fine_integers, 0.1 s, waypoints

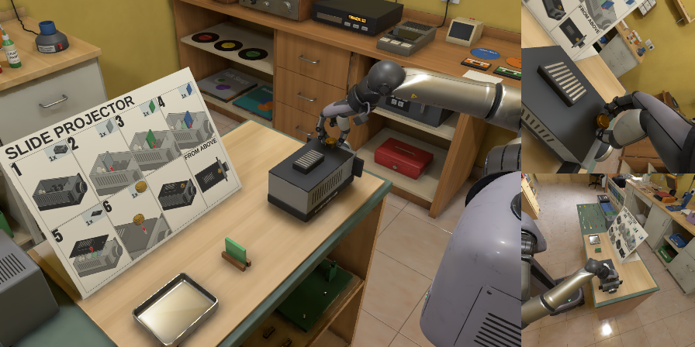R 448 -356 923, -2 0 -100, 100 -7 -2, 18, tips 9 25 103, 21 57 105, 5 55 104, -9 36 47. Base. Camera 101 424 1483, 45 -64 -62, -82 -57 0
44836,-35584,92252,-22866,-21353,217,1835,855,2500,10327,2057,5652,10519,492,5538,10418,-909,3637,4681,0,0,0

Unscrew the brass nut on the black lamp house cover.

44893,-35562,92494,-21852,-22621,29,453,1351,3550,10038,1938,4996,10340,493,5097,10305,-913,3644,4684,44,12,-1
